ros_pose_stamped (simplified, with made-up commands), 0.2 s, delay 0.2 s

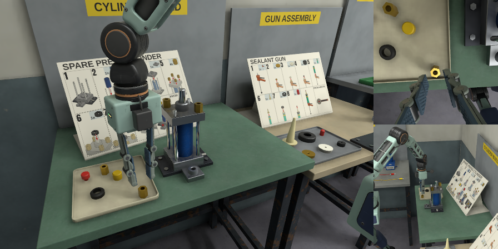R 423 358 73, 0 0 -100, 13 -99 0, 31. Base. Camera -9 458 400, 80 -40 -44, -45 -89 -1
pose: {position: {x: 0.4235, y: 0.3582, z: 0.0729}, orientation: {x: -0.998, y: -0.064, z: 0.002, w: 0.001}}
gripper: {position: 0.0312}
base: {forward: 0.0000, left: 0.0000, turn_left: 0.000}

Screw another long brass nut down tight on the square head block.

pose: {position: {x: 0.4236, y: 0.3585, z: 0.0403}, orientation: {x: -0.998, y: -0.064, z: 0.002, w: 0.001}}
base: {forward: -0.0001, left: 0.0000, turn_left: 0.000}
